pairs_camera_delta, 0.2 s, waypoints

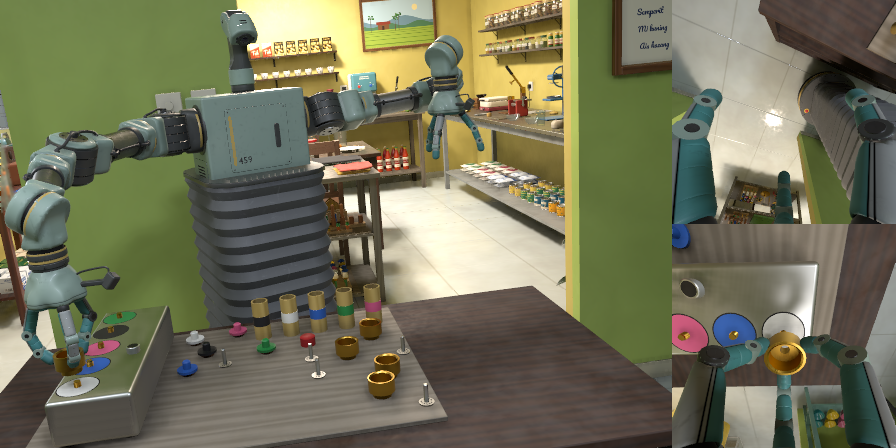R -438 212 1036, 10 97 23, -42 25 -87, 40, tips 0 -27 146, 25 15 146, -25 14 146. L 291 -194 1635, 9 97 23, -52 25 -82, 142, tips 0 82 147, 71 -41 147, -71 -41 147. Base. Camera 561, -10 -97 -23

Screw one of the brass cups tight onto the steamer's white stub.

R: position x=+0 y=-1 z=+0 rotation rx=+0.1 ry=+0.7 rz=+0.1 grip=-14 thumb thumb_x=+0 thumb_y=+15 thumb_z=-6 index index_x=-19 index_y=-11 index_z=-9 middle middle_x=+20 middle_y=-11 middle_z=-9 | L: position x=+0 y=+1 z=+1 | base forward=+0 left=+0 turn_left=+0.0
